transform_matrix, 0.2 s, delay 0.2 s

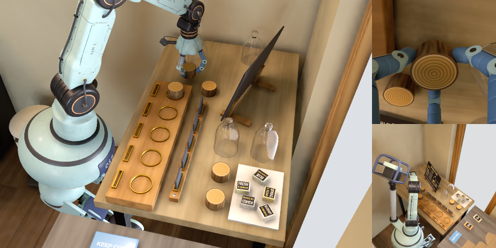R 261 307 56, 0 0 -100, 35 94 0, 50, tips 0 -33 146, 29 16 146, -28 17 146. Base. Camera 524 -864 1013, -16 67 -72, 97 23 0
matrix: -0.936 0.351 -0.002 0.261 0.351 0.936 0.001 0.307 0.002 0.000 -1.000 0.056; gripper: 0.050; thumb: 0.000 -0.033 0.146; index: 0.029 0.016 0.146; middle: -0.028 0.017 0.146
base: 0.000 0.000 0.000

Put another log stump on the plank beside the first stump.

matrix: -0.936 0.351 -0.004 0.257 0.351 0.936 0.000 0.267 0.003 -0.002 -1.000 0.102; gripper: 0.035; thumb: 0.000 -0.021 0.143; index: 0.013 0.008 0.140; middle: -0.012 0.007 0.140
